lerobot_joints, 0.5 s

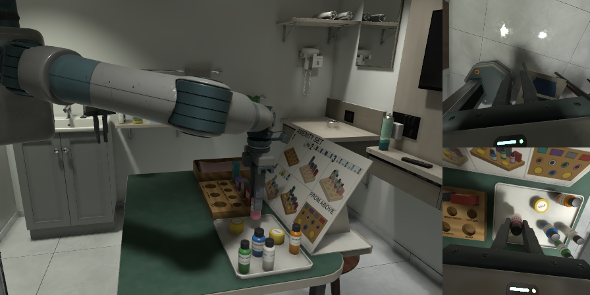R joints 78 63 -92 95 83 -78 56, 586 -451 98, 0 0 -100, -38 -93 0, 29. L joints 64 77 -79 138 -104 85 -27, 380 375 133, 0 0 -100, 100 4 0, 22. Torso joints 786. Base. Camera -16 -1094 525, 57 77 -28, 81 -59 2
{"right_j1.pos": 78.0, "right_j2.pos": 62.6, "right_j3.pos": -92.1, "right_j4.pos": 95.2, "right_j5.pos": 83.3, "right_j6.pos": -77.7, "right_j7.pos": 55.6, "right_grip.pos": 23, "left_j1.pos": 64.0, "left_j2.pos": 77.5, "left_j3.pos": -78.8, "left_j4.pos": 137.7, "left_j5.pos": -104.2, "left_j6.pos": 84.5, "left_j7.pos": -27.4, "left_grip.pos": 17, "t1.pos": 785.8, "forward.pos": 0.0, "left.pos": 0.0, "turn_left.pos": 0.0}

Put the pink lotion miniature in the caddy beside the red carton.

{"right_j1.pos": 78.8, "right_j2.pos": 54.6, "right_j3.pos": -93.2, "right_j4.pos": 97.5, "right_j5.pos": 82.0, "right_j6.pos": -78.4, "right_j7.pos": 66.0, "right_grip.pos": 20, "left_j1.pos": 64.1, "left_j2.pos": 77.5, "left_j3.pos": -78.8, "left_j4.pos": 137.7, "left_j5.pos": -104.1, "left_j6.pos": 84.5, "left_j7.pos": -27.4, "left_grip.pos": 17, "t1.pos": 785.5, "forward.pos": 0.0, "left.pos": -0.1, "turn_left.pos": 0.0}
